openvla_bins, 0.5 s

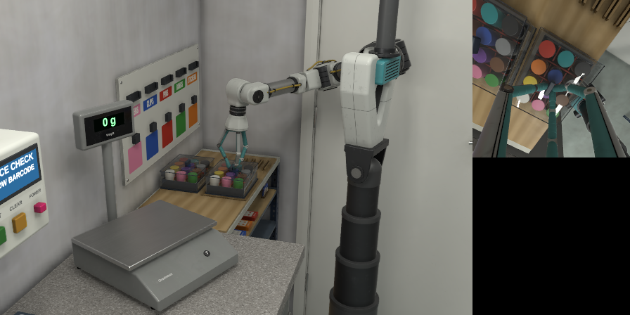R -11 34 2170, -8 94 33, 95 17 -26, 6, tips 0 -14 198, 5 6 196, -4 6 196. Base. Camera 878, 0 -94 -35

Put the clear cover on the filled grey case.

127 128 128 128 128 128 20 128 112 133 142 138 134 114 140 135 128 128 128
